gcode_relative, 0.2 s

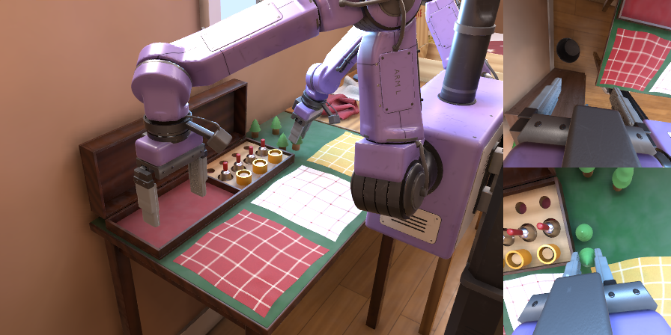R 507 -184 71, 34 0 -94, 0 -100 0, 29. L 329 476 268, 0 0 -100, 0 -100 0, 94. Base. Camera -137 888 692, 52 -69 -51, -79 -61 0

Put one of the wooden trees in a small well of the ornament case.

T1 G91 G1 X1.7 Y3.9 Z25.8 A0.0 B0.0 C0.0 S26.7
